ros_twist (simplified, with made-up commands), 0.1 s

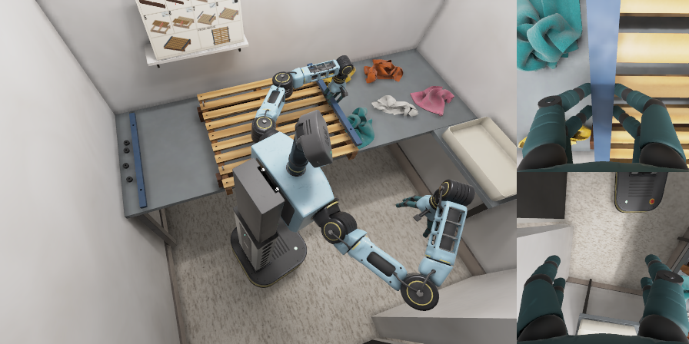R 363 -350 315, 0 0 -100, 0 100 0, 112, tips 19 -66 131, 19 66 131, -19 66 131, -19 -66 131. L 584 337 172, 0 -2 -100, -97 24 0, 23, tips 19 19 130, 19 -20 131, -19 -20 131, -19 19 131. Base. Camera -307 -304 1245, 26 39 -88, 85 -53 2

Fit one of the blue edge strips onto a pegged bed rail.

right_twist: {linear: {x: 0.000, y: 0.000, z: 0.000}, angular: {x: 0.00, y: 0.00, z: 0.00}}
right_gripper: {position: 0.112}
right_thumb: {thumb_x: 0.000, thumb_y: 0.000, thumb_z: 0.000}
right_index: {index_x: 0.000, index_y: 0.000, index_z: 0.000}
right_middle: {middle_x: 0.000, middle_y: 0.000, middle_z: 0.000}
right_ring: {ring_x: 0.000, ring_y: 0.000, ring_z: 0.000}
left_twist: {linear: {x: 0.003, y: -0.003, z: -0.034}, angular: {x: 0.00, y: 0.00, z: 0.00}}
left_gripper: {position: 0.008}
left_thumb: {thumb_x: 0.000, thumb_y: 0.000, thumb_z: 0.000}
left_index: {index_x: 0.000, index_y: 0.000, index_z: 0.000}
left_middle: {middle_x: 0.000, middle_y: 0.000, middle_z: 0.000}
left_ring: {ring_x: 0.000, ring_y: 0.000, ring_z: 0.000}
cmd_vel: {linear: {x: 0.000, y: 0.000}, angular: {z: 0.00}}
